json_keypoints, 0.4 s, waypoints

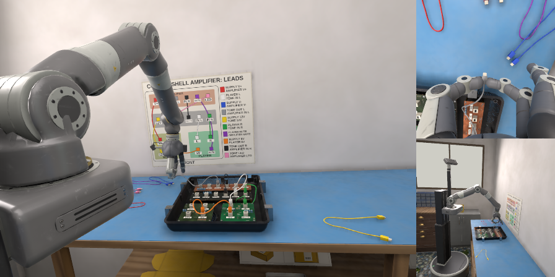R 659 245 72, -5 9 -99, 90 43 -1, 4, tips 0 -16 158, 30 95 175, 0 11 160, -30 99 174. Base. Camera -128 -424 437, 85 50 -19, 49 -87 -8
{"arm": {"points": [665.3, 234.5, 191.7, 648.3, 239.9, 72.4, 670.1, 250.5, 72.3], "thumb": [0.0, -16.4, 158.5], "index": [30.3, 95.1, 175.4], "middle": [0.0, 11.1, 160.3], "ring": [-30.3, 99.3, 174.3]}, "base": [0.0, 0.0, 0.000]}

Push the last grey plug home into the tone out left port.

{"arm": {"points": [628.0, 223.3, 228.8, 649.9, 196.7, 113.4, 665.1, 209.6, 115.0], "thumb": [0.0, -4.4, 151.3], "index": [30.3, 94.9, 175.5], "middle": [0.0, -5.6, 150.3], "ring": [-30.3, 95.9, 175.9]}}
